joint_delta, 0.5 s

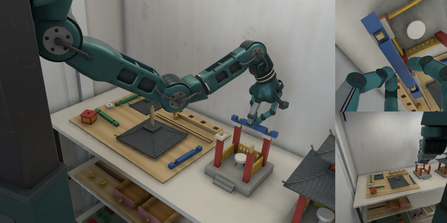R joints 45 50 69 -13 -85 -150, 493 -417 186, 8 10 -99, -25 96 8, 15, tips 0 -5 153, 31 18 152, -6 3 153. Torso joints 645. Base. Camera -465 -523 732, 79 36 -50, 42 -91 2

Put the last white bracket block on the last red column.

R409415723489395452507t500513492i500500500m518489487 B500500500
